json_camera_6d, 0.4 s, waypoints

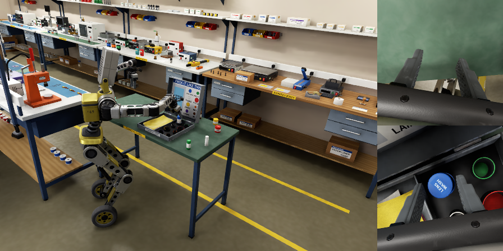R -81 -80 2257, 31 67 68, 67 36 -65, 48. L -487 -346 2381, -5 89 44, 55 40 -74, 51. Base. Camera 1019, 5 -90 -44
{"right": {"position": [-0.081, -0.080, 2.257], "rotation": [0.680, -0.653, 0.334, 0.666, 0.359, -0.654], "gripper": 0.048}, "left": {"position": [-0.487, -0.346, 2.381], "rotation": [0.836, -0.202, 0.510, 0.546, 0.399, -0.737], "gripper": 0.051}, "base": [0.000, 0.000, 0.000]}

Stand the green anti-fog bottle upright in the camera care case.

{"right": {"position": [-0.094, -0.099, 2.225], "rotation": [0.685, -0.650, 0.328, 0.659, 0.361, -0.660], "gripper": 0.048}, "left": {"position": [-0.487, -0.346, 2.381], "rotation": [0.836, -0.203, 0.510, 0.546, 0.399, -0.737], "gripper": 0.051}, "base": [0.000, 0.000, 0.000]}
